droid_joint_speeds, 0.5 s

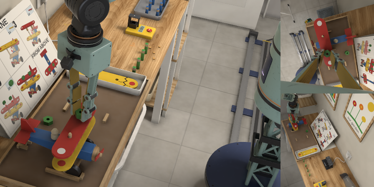R joints -45 50 82 0 47 -21, 669 641 193, 0 0 -100, 92 -40 0, 28. Torso joints 210. Camera 352 1591 1076, 13 -77 -63, -96 -25 12

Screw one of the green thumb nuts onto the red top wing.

[0.00, 0.00, 0.00, 0.02, -0.01, 1.50, 0.90, 0.000]
